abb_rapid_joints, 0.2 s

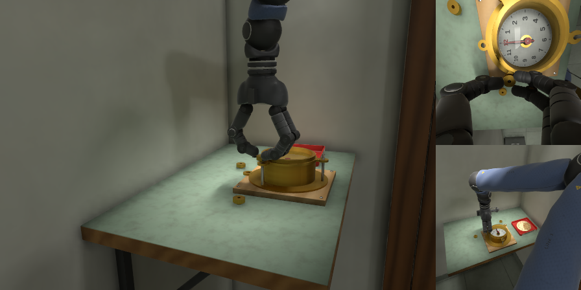R joints 125 14 -112 109 -67 28 -33, 663 63 83, 0 0 -100, -79 -61 0, 14, tips 0 -19 158, 15 18 160, -15 17 160. Torso joints 449. Base. Camera 41 374 279, 92 -31 -23, -33 -94 -3
MoveAbsJ [125.4,14.1,-112.0,109.2,-66.5,27.7,-33.4], vmax, fine, tool0;
g_MoveTo 14.3;
Set_thumb [0.0,-19.3,158.1];
Set_index [15.2,18.2,160.1];
Set_middle [-15.2,16.8,159.7];
Set_torso [449.2];
Set_base [0.0,0.0,0.0];

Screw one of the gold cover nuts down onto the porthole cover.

MoveAbsJ [123.6,14.9,-109.8,109.1,-69.2,26.7,-8.7], vmax, fine, tool0;
g_MoveTo 0.0;
Set_thumb [0.0,-12.5,154.8];
Set_index [15.2,12.2,156.9];
Set_middle [-15.2,11.7,156.8];
Set_base [0.0,-0.1,0.0];
